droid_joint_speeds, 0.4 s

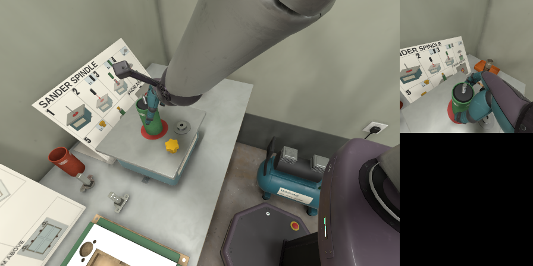R joints -30 42 -36 111 36 -8 44, 612 -45 245, 43 21 -88, 48 -88 3, 73, tips 15 3 125, 24 90 126, 6 90 126, -10 40 65, -22 39 58. Torso joints 815. Base. Camera 316 226 617, 27 -54 -80, -90 -43 -1

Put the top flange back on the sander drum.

[0.03, -0.14, -0.04, 0.25, -0.10, -0.01, -0.10, 0.24, 0.000, 0.000, 0.000, 0.000, 0.000, 0.000, 0.000, 0.000, 0.000, 0.000, 0.000, 0.000, 0.000, 0.000, 0.000, 0.000, 0.000, 0.000, 0.000]
